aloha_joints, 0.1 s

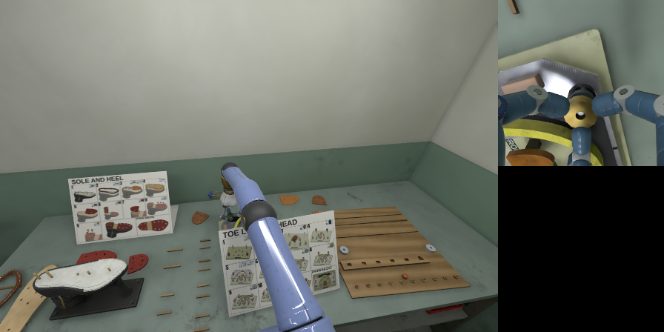R joints -8 73 3 34 1 76 54, 691 116 81, -6 5 -100, 70 -71 -7, 24, tips 0 -20 131, 17 10 132, -17 10 132. Torso joints 583. Base. Camera 28 137 807, 82 -14 -56, -16 -99 0
[-0.144, 1.269, 0.052, 0.590, 0.009, 1.329, 0.950, 0.17, 0.000, -0.020, 0.131, 0.017, 0.010, 0.132, -0.017, 0.010, 0.132, 0.583, 0.000, 0.000, 0.000]

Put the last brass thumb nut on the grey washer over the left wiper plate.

[-0.158, 1.214, -0.019, 0.702, 0.089, 1.245, 1.420, 0.06, 0.000, -0.014, 0.129, 0.006, 0.006, 0.125, -0.007, 0.005, 0.125, 0.583, 0.000, 0.000, 0.000]
